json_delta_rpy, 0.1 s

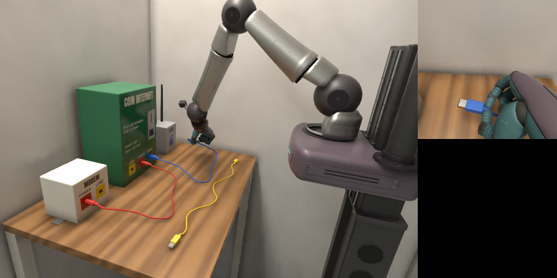R 537 -238 60, 38 -15 -91, -39 -92 -1, 0, tips 18 36 106, 19 53 108, 7 45 63, -10 43 56, -22 41 51. Camera 182 748 464, 27 -90 -34, -95 -31 6

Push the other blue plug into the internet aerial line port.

{"arm": {"position": {"x": 12.2, "y": -0.2, "z": -5.4}, "rotation": {"roll": -0.1, "pitch": -0.4, "yaw": 3.5}, "thumb": {"thumb_x": 0.0, "thumb_y": 2.6, "thumb_z": -0.9}, "index": {"index_x": 0.4, "index_y": -1.6, "index_z": -0.8}, "little": {"little_x": -0.4, "little_y": 1.0, "little_z": 0.0}}}
